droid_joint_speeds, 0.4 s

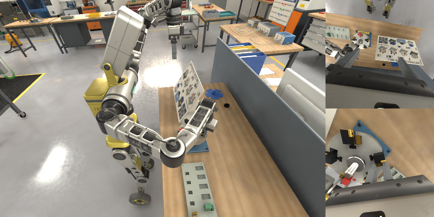R joints 86 31 -88 91 -94 90 1, 474 -121 1008, 0 0 -100, 86 -51 0, 17. L joints 157 20 -113 79 150 -107 55, 329 90 1393, 0 0 -100, 0 100 0, 110. Torso joints 485. Base. Camera 325 -647 1688, -8 74 -67, 100 4 -7

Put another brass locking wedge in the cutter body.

[-0.02, 0.00, -0.01, -0.01, -0.01, -0.02, -0.01, 0.70, 0.00, 0.00, 0.00, 0.00, 0.00, 0.00, 0.00, 0.00, 0.000, 0.000, 0.000, 0.000]
